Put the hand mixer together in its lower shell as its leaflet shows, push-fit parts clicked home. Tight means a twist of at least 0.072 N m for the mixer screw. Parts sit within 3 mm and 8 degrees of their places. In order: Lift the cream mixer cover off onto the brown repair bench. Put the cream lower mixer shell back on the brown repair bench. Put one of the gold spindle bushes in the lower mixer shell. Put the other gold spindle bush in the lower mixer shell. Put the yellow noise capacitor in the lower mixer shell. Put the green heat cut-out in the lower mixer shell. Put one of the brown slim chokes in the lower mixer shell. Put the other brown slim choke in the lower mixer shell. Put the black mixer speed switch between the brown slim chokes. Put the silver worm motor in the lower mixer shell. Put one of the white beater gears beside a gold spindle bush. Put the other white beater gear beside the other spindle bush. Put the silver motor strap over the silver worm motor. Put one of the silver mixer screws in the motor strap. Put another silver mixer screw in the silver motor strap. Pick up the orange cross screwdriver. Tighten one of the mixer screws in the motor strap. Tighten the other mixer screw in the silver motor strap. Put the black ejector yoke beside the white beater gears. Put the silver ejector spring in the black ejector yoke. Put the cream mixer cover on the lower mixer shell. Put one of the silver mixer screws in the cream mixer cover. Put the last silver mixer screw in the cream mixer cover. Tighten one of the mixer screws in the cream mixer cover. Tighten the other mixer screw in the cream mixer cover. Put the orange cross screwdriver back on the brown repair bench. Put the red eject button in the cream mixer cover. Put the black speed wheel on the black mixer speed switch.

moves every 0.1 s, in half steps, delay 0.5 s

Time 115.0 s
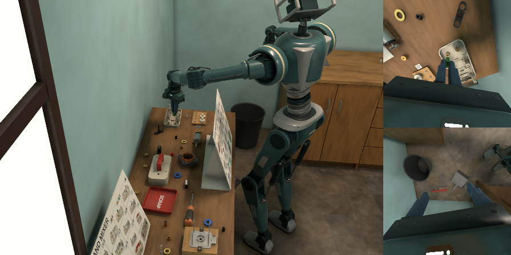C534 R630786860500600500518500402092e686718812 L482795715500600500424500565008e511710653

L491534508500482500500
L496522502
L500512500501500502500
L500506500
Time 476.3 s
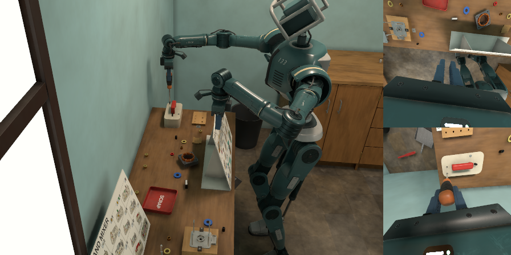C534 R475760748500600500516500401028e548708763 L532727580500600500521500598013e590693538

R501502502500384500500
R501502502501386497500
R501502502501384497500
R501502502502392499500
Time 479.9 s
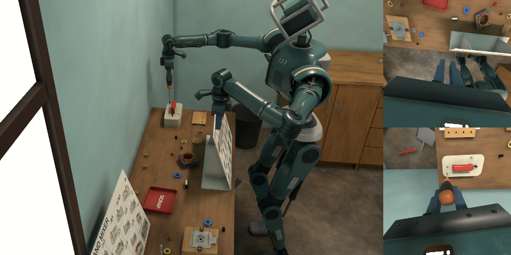C534 R475760748500600500505500400028e548708762 L533727580500600500521500598013e590693538

R501508502501566502500
R501508502501566502500
R500508500501564502500
R500508500501564502500
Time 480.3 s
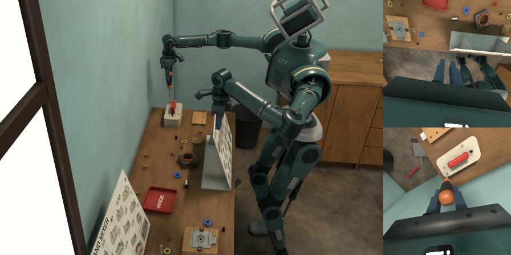C534 R475760748500600500457500409028e548709763 L533727580500600500521500598013e590693538

R498508501501566502500
R498508501501564502500
R500508500501564502500
R501508502501566502500
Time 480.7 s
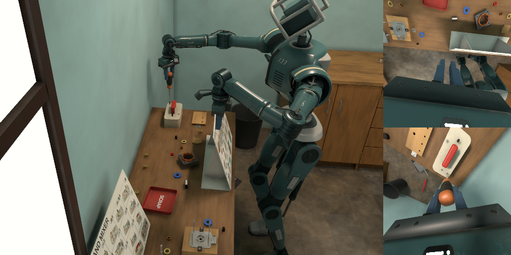C534 R475760748500600500420500440028e548709763 L533727580500600500521500598013e590693538

R501508502501566502500
R500508500501564502500
R500508500501564502500
R500508500501566502500
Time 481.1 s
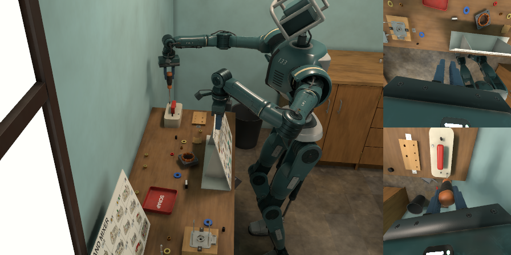C534 R475760748500600500401500484028e548710762 L533727580500600500521500598013e590693538

R500508500501564502500
R500508500501546502500
hold
hold
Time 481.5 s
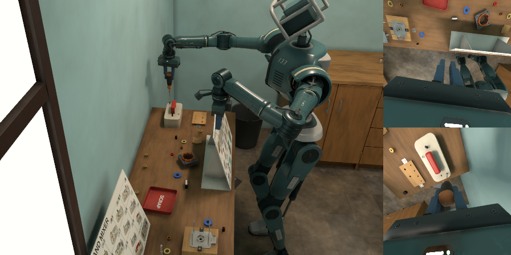C534 R475760748500600500405500532028e548711762 L533727580500600500521500598013e590693538

R498500501500502500500
R498494501500494500500
R498492501500452500500
R498492501500406500500
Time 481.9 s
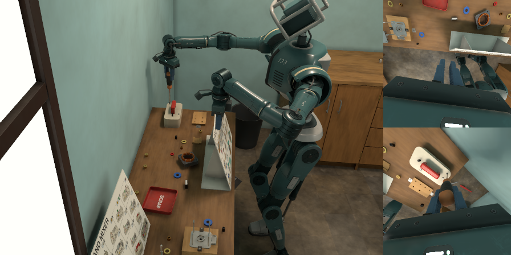C534 R475760748500600501428499569028e549712762 L533727580500600500521500598013e590693538

R498496501499386498500
R498500501499384498500
R499500498499384498500
R500500500501384497500
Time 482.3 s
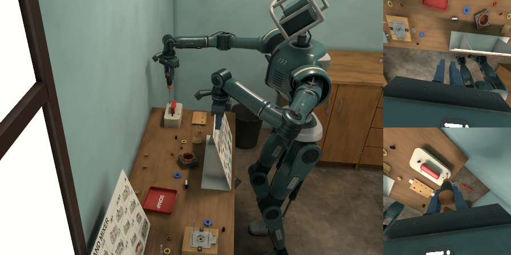C534 R475760748500600500427500569028e549711763 L532727580500600500521500598013e590694538

R498498501499384498500
R497500499499384498500
R499500498499384498500
R499500498499384498500
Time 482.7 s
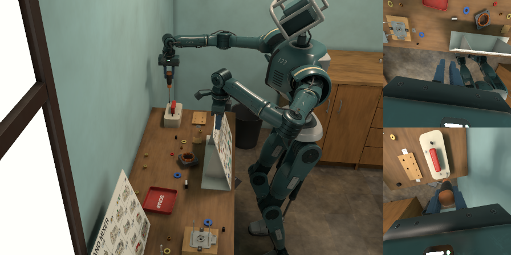C534 R475759748499600500400499496028e548710763 L532727580500600500521500598013e590693538

R499500498499384498500
R501498497499382498500
R502498499499382498500
R500500500499384498500
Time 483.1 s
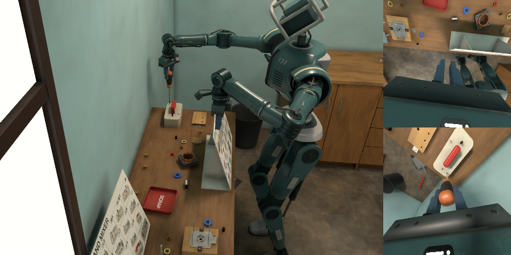C534 R475759748500600500440500420028e548709763 L532727580500600500521500598013e590693538

R500500500499384498500
R501500497499384498500
R502500499499384498500
R502500499499384498500
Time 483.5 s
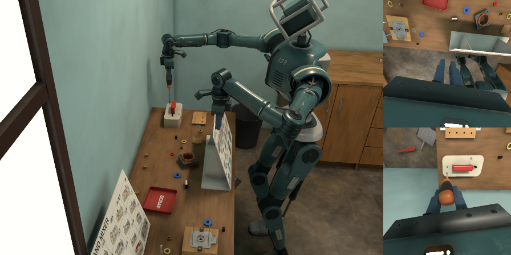C534 R475759747500600500525500403028e548708763 L532727580500600500521500598013e590693538

R503498501499384498500
R501498502499384498500
R501500502499384498500
R502500499499392498500
